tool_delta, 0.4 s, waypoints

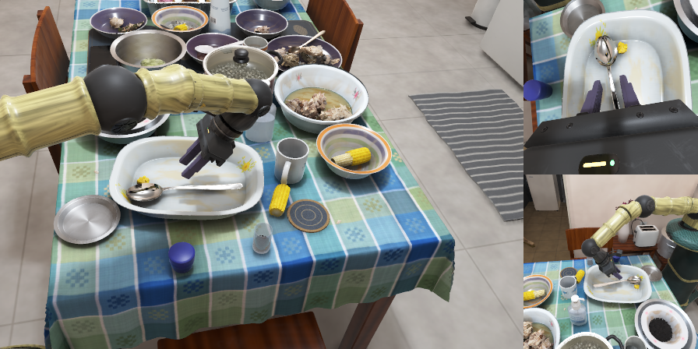R -107 714 734, -61 78 -13, -23 -1 97, 32. Camera 1549, 6 70 71, 100 -8 0

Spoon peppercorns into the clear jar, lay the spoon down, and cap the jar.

R470496555501498500499
